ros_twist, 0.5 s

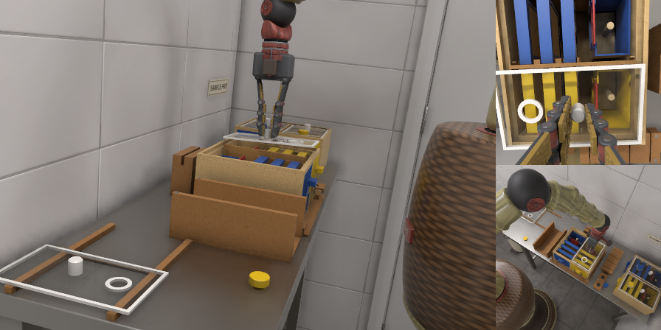R 494 -345 166, -4 6 -100, 99 -11 -5, 19. Base. Camera 384 802 349, 13 -96 -24, -98 -15 11

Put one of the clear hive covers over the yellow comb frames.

twist: {linear: {x: 0.000, y: 0.002, z: -0.012}, angular: {x: 0.00, y: 0.00, z: 0.00}}
gripper: {position: 0.011}
cmd_vel: {linear: {x: 0.000, y: 0.000}, angular: {z: 0.000}}
